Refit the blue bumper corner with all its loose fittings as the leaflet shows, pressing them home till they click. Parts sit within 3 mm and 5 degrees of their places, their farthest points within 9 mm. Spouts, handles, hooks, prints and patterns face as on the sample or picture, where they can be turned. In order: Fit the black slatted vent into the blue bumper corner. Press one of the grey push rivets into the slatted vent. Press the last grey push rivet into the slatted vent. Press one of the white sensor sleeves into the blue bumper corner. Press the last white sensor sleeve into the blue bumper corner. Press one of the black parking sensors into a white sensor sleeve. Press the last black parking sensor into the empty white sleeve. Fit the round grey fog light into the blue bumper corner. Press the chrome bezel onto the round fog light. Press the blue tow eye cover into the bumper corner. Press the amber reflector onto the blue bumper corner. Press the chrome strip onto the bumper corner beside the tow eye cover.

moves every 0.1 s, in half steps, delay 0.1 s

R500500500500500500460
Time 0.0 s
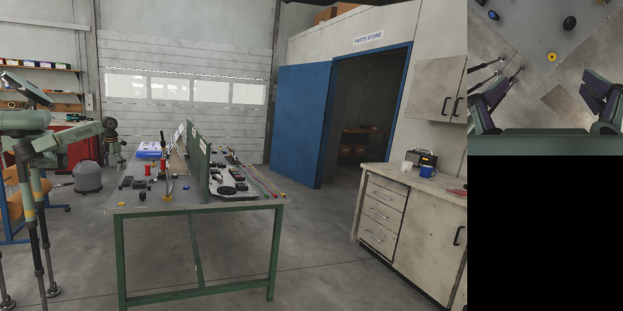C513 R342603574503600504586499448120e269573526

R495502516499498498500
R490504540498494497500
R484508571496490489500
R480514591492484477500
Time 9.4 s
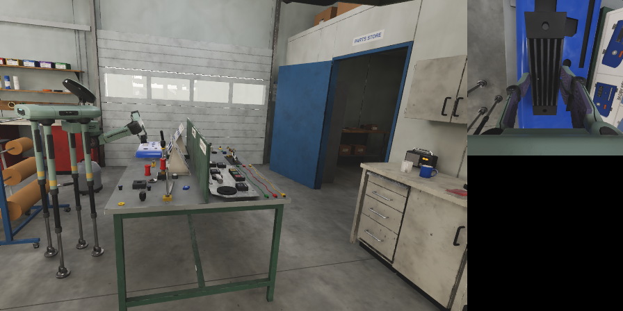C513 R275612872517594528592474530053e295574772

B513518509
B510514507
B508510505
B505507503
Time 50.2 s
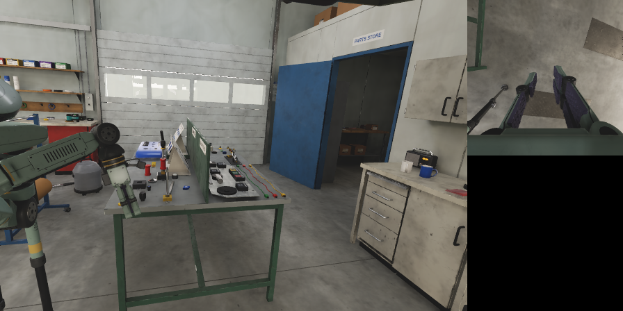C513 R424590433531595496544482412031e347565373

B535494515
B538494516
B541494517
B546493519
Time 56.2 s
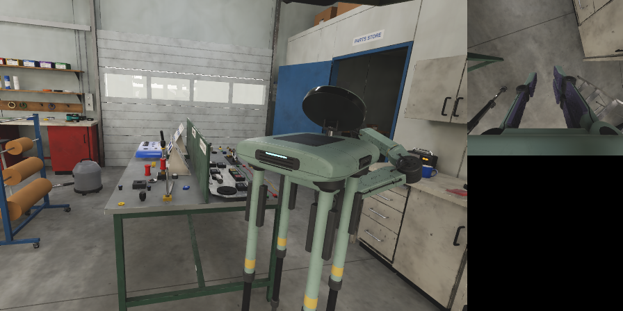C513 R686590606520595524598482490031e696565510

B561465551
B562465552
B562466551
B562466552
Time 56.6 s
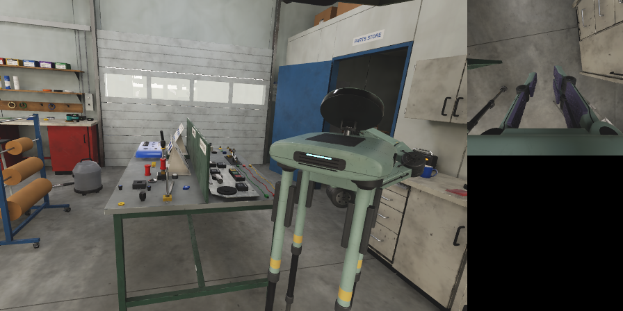C513 R695591631516595527598482505031e718565537

B560466551
B557468547
B554469545
B550472541
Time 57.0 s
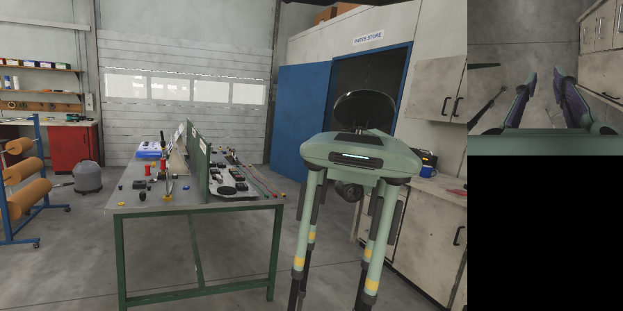C513 R699591656512595529596482519031e736565567

B544475537
B537479531
B531481527
B523486520
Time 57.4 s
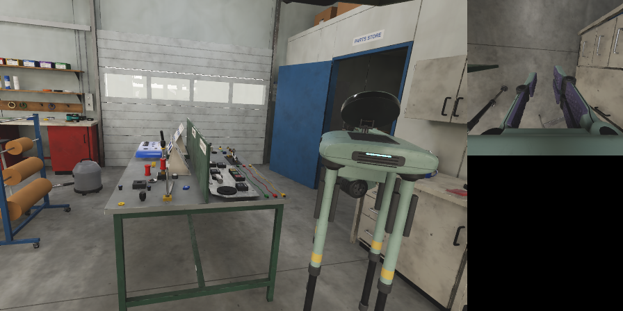C513 R700591675509595530594482530031e747565591

B515490513
B508495506
hold
hold
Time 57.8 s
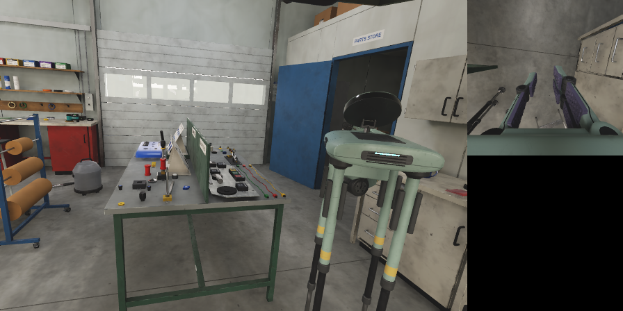C513 R700591683508595530592482534031e750565600

hold
hold
hold
hold
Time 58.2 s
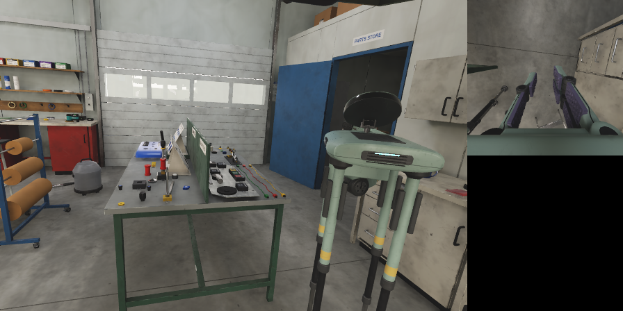C513 R700591682508595530592482534031e750565600

B502499503
B506496507
B511493511
B516490516
B521488521
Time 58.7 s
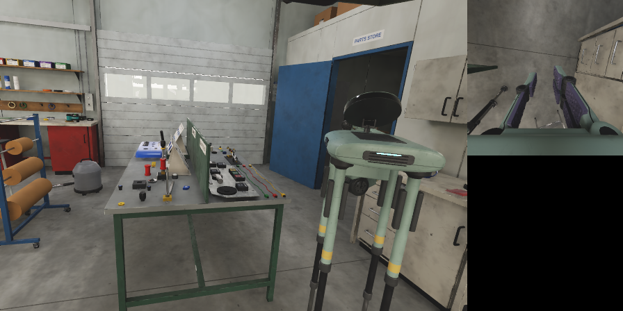C513 R699590685507595531592482536031e751565603

B525486525
B529484528
B533481533
B537479537
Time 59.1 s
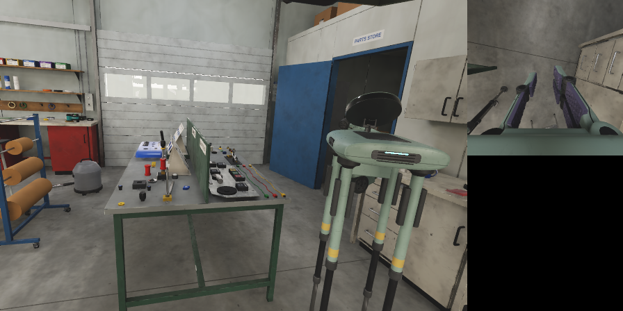C513 R696590695505595531589482542031e753565618

B541477541
B544476544
B547474548
B552472552
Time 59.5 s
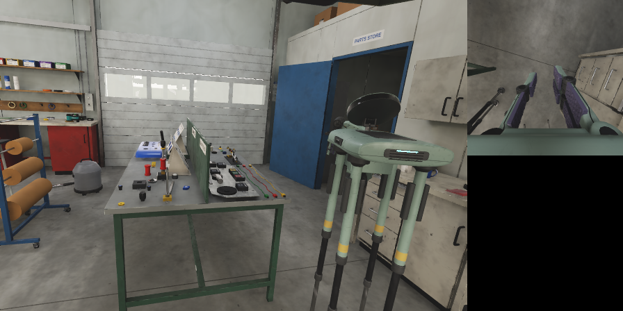C513 R689591712501595531583482552031e755565642

B555471555
B557470556
B560468560
B560467560
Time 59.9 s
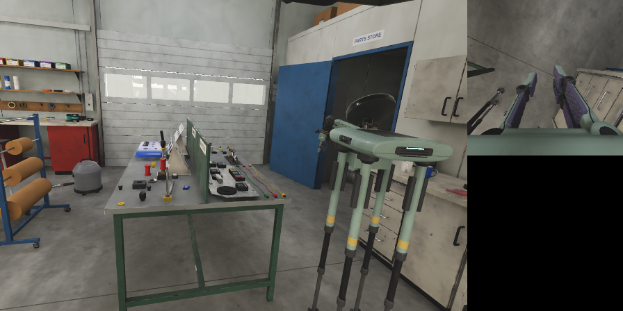C513 R676590734496595531574482565031e753565675

B562466563
B564466563
B567465566
B567465566
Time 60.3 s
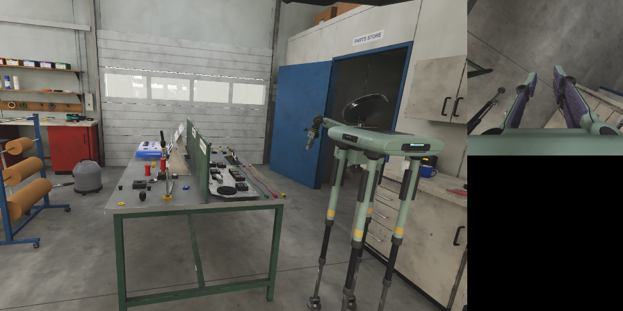C513 R658590755491595530561482577031e744565712

B567465567
B568465568
B567465566
B566465566
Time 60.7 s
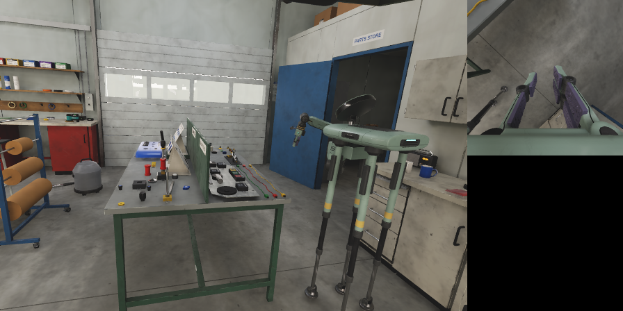C513 R634591775485595527544482588031e727565749

B567465566
B565466565
B564466564
B561467561
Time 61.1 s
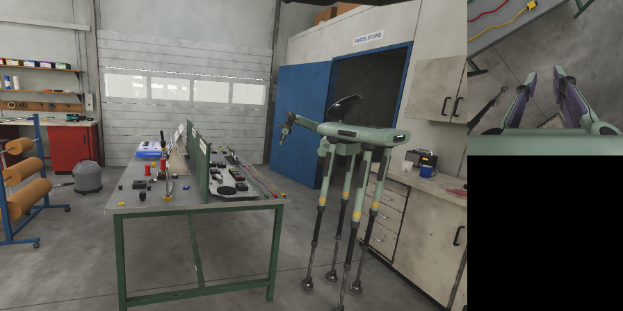C513 R607591789480595524526482595031e703565782

B562467561
B559469558
B556470556
B553471554
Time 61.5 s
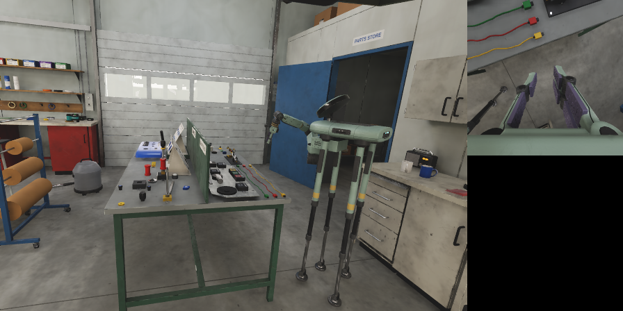C513 R580591797476595520509482598031e676565807

B550472550
B547474547
B543476543
B539479539
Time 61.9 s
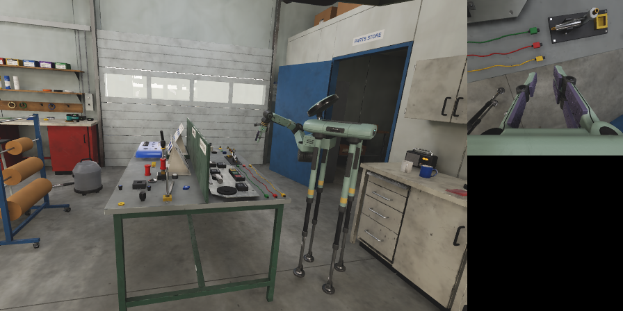C513 R557591800473595516494482598031e650565824

B536480536
B532482533
B527484528
B522487523
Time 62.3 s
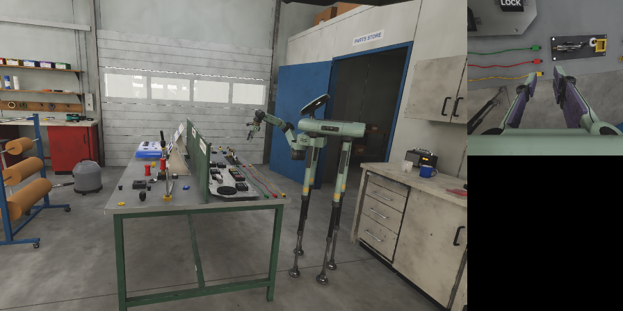C513 R540591800472595513484482597031e630565834

B518489518
B514492514
B510494510
B505497506
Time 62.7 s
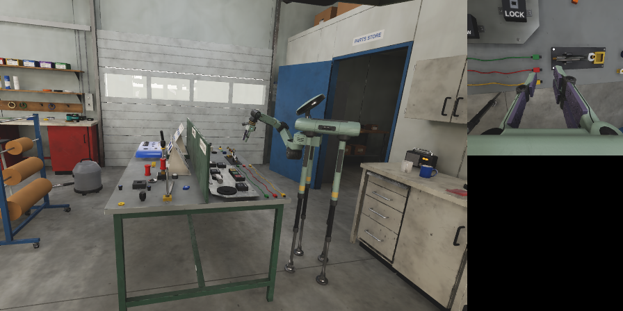C513 R531591799471595511478482596031e619565838

hold
hold
hold
hold
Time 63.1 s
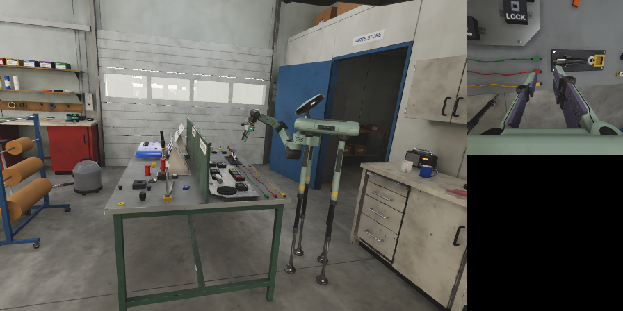C513 R530591798471595511477482596031e618565839

R487486526501504502500
R472470552500510504500
R460458577501518511500
R455454587506524519500
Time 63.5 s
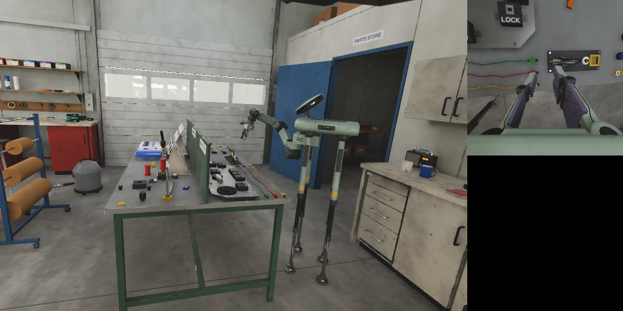C513 R527588803470595512480481596031e617564839

R456454589514524533500e510520513
R463462578518522545500e523538524
R466466574519518547500
R467466573517516543500
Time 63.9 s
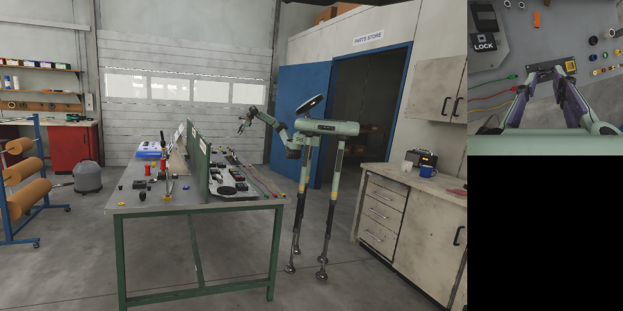C513 R518579821454585525501472596031e620567841

R472472561509510529500
R479482548503506514500
R486490528
hold
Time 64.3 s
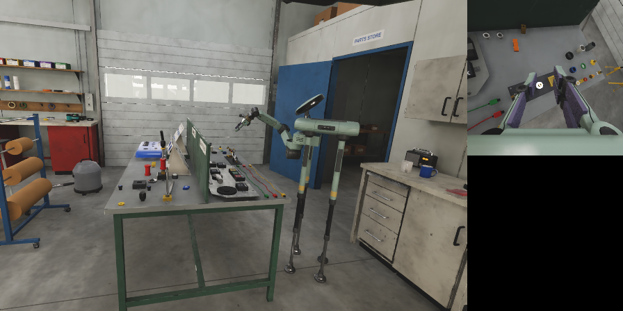C513 R512573835439571535516467593031e624570843

hold
hold
R491508491506492494506
R481518483512484489500e470514503
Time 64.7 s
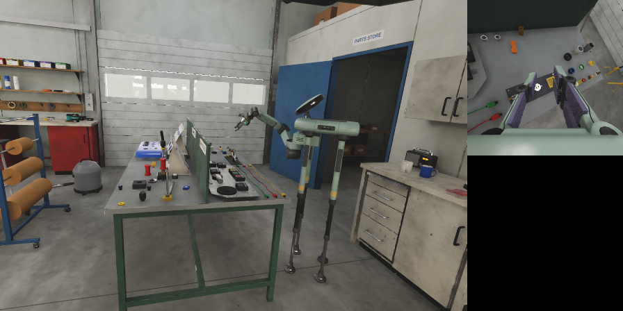C513 R511572836439571536516467593031e624570843

R477522479517474481500e454522503
R475524480519464473500e454510496
R478522480519458464500e456494488
R482520480516456463500e455488484
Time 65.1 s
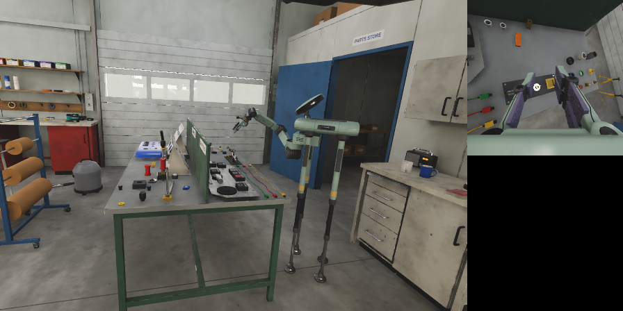C513 R507577832443575533494456590037e616573842

R482518480514454463500
R481518483513452465500
R484518484513452470500
R484520484514450472500
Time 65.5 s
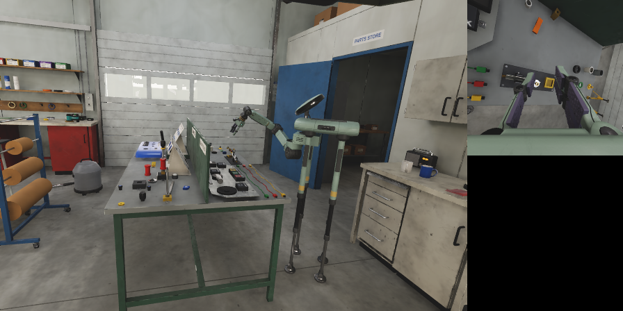C513 R503581828455586524454454576037e607570839

R480520481514446476500
R478520480513444479500
R479520482515446482500
R479522479515448485500
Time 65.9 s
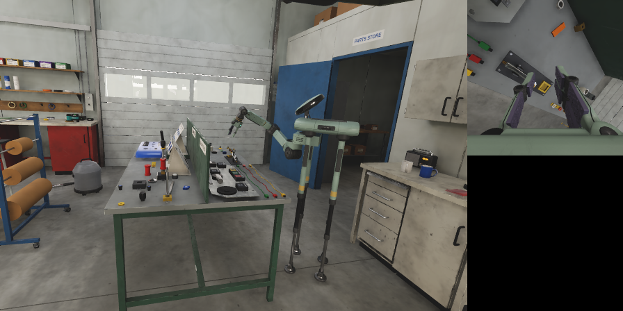C513 R499585824463591517421459546037e599571836

R479522479514454488500
R481518483512464493500
R488510491507478496500
hold
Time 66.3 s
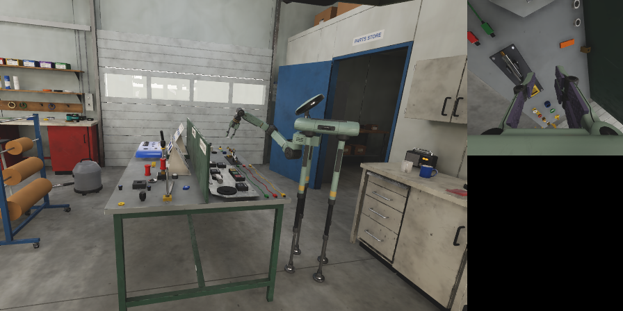C513 R495589820466593515408464514037e593572834

R500500500
hold
B501500500
B508503499
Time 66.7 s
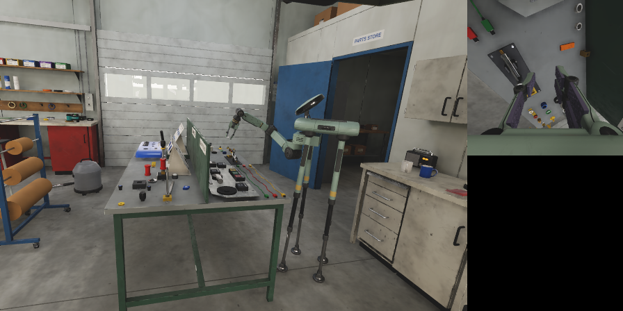C513 R494590820466593514407465510037e593572834

B522508498
B536514497
B547517496
B552519496
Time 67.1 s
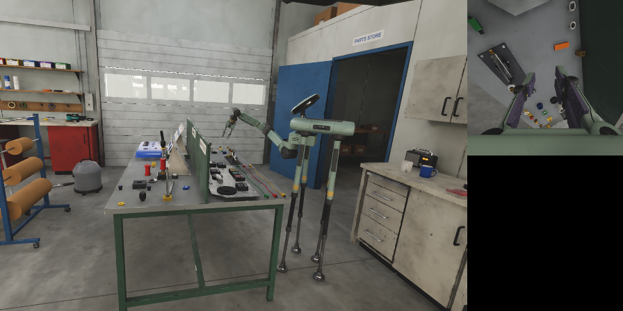C513 R484590822466593514407464511037e585572835

B550518496
B541515497
B528510498
B513505499
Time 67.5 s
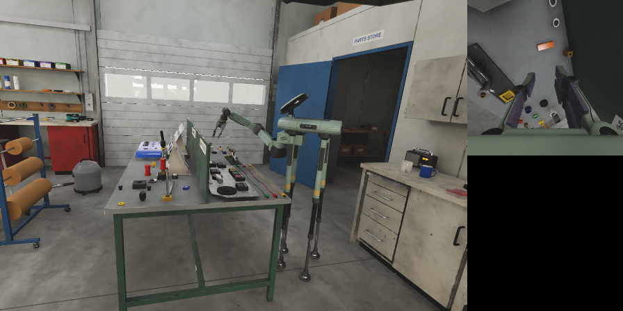C513 R463590826467593515407465512037e564572838

hold
hold
hold
hold
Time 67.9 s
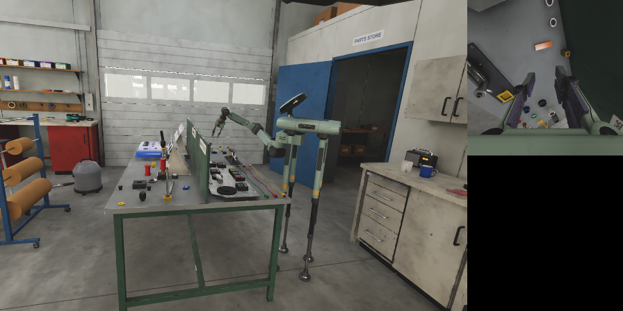C513 R462589826466593515407465512037e561572838

hold
hold
R485520485503486498500
R467542473510470497500
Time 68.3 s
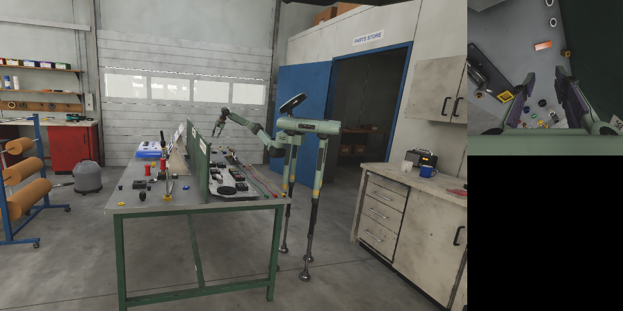C513 R462590826466593515407465511037e561572838

R455556465513456495500
R454556464516450496500
R454556464517446497500
R458554466519444496500
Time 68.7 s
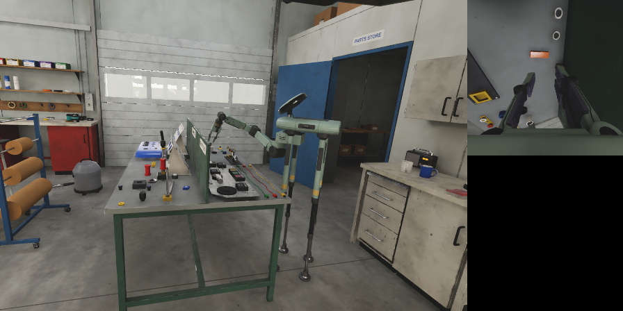C513 R453601818465593513408469477037e555577837

R460552470519442494500
R461550471518444492500
R462552473517444490500
R462556473516444489500
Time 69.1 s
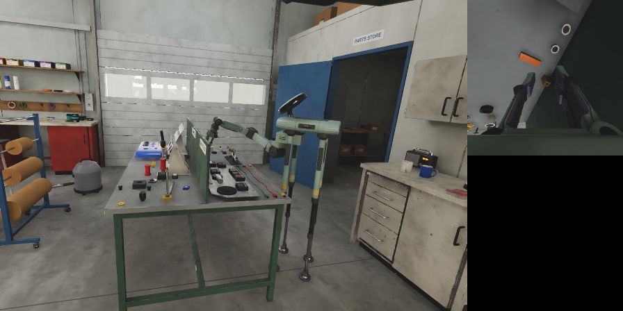C513 R444612812465593511424479438037e548582834

R464558477514444488500
R464560477513444486500
R463564479512448484500
R464568481511452487500
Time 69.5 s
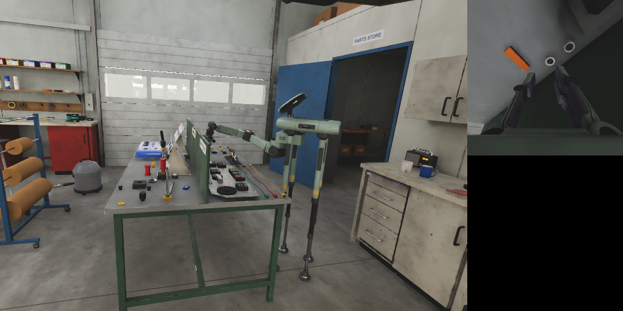C513 R436625807471595507454493411037e539587829

R471564489509464491500
R481552495505480497500
R490528499503492501500
R497510499
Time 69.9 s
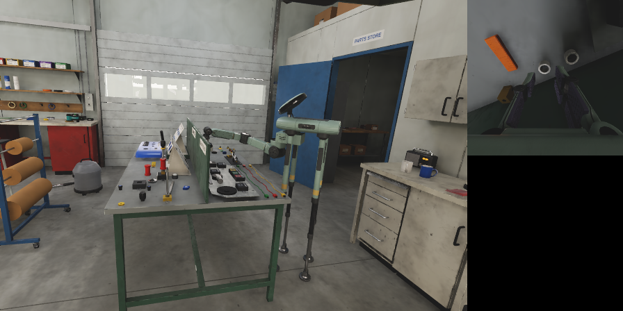C513 R431637805475597506475500403037e532593823

hold
R500500500500500500500
hold
R500502500
R497514502
R494528506
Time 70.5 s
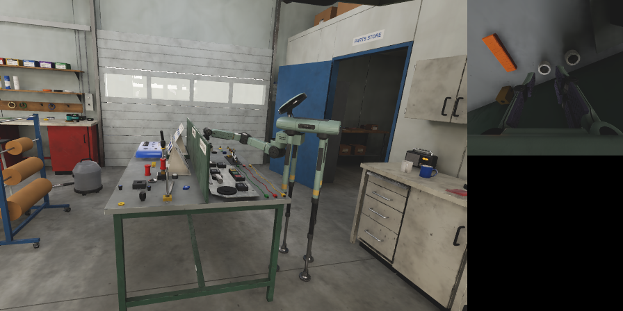C513 R430638805475597506475500403037e532594823

R491540505
R490542503
R492536502
R495524503
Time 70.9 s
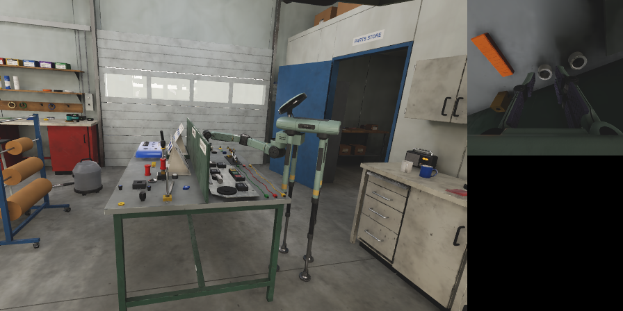C513 R429645805475597506475500403037e531597823

R498512501
hold
hold
hold
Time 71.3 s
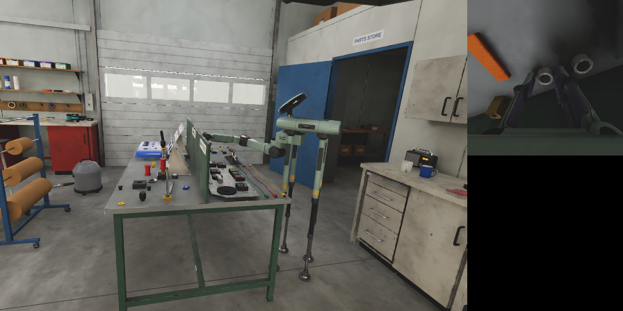C513 R428649806475597506475500403037e531599823

R500498500500500500482
hold
hold
hold
hold
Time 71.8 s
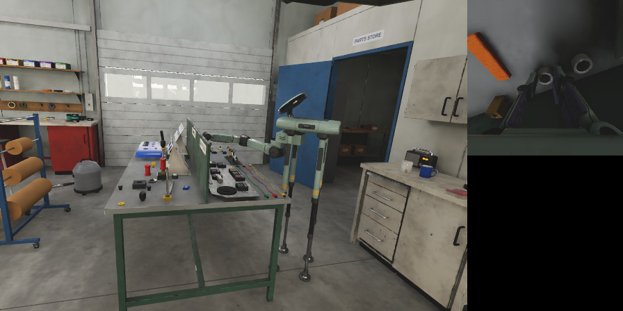C513 R428648806475597507475500403028e531599823

hold
hold
hold
R503490498
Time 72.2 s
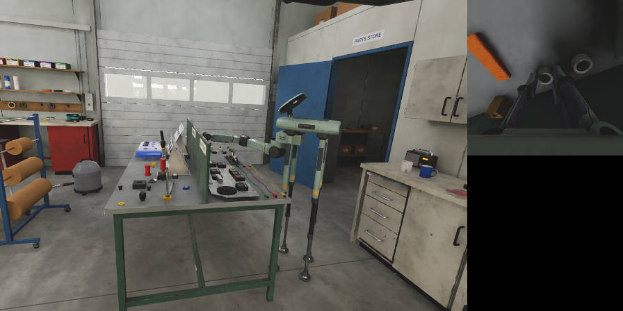C513 R428648806475597506475500403027e531599823

R509472495
R523450485499500503500
R543436467499498507500e534476532
R561428450501500513500e543474540
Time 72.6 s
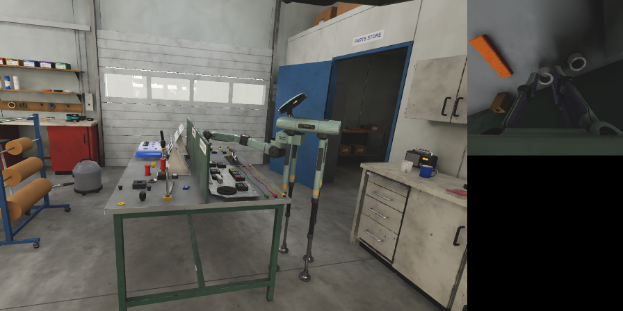C513 R430643804474596506475500403027e533596825

R571428435500500516500
R578432427498500513500
R582438425496498505500
R584440421495498498500
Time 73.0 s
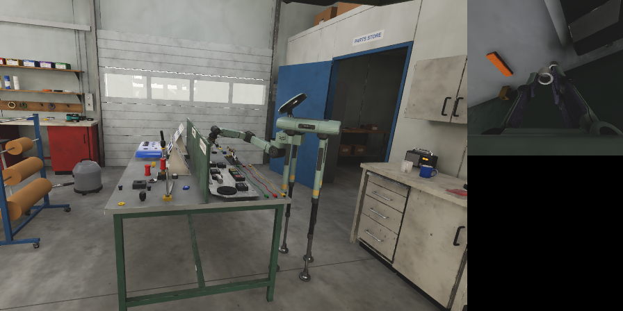C513 R445628792464593507475497403027e543590833

R586444420495498496500
R586446420494500494500
R584448421493500495500
R584450421493498495500
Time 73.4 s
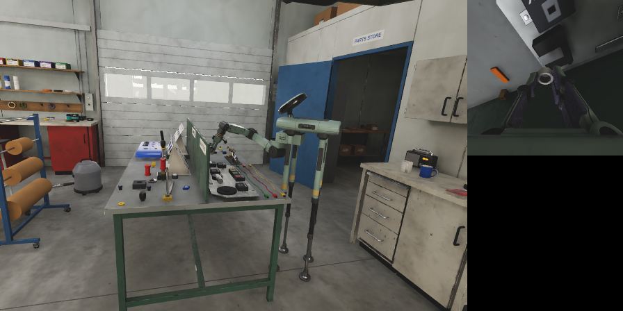C513 R463616775464593503476494403027e547582834

R586450420492498493500e498474488
R576456428
R566462438495500496500
R546474459
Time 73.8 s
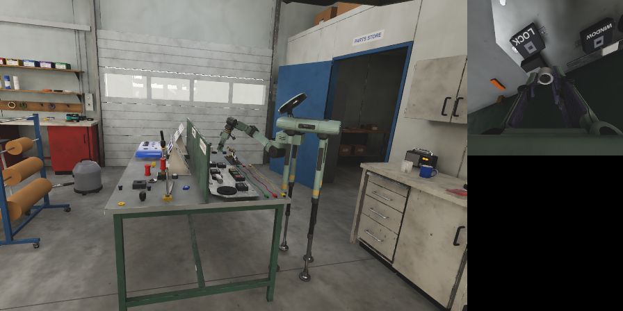C513 R480606759467594499477490403027e548576831

R523488480
hold
hold
hold
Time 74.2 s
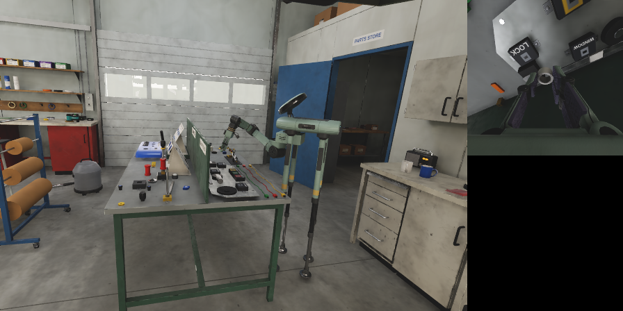C513 R486602753468595498477490403027e547573830

B499500501
B499501505
B498502511
R499500498 B498503517
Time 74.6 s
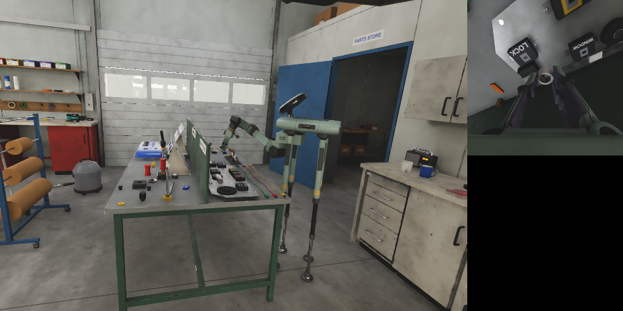C513 R486602753468595497477489403027e547573829

B497504522
B496505527
B494506533
B494506538
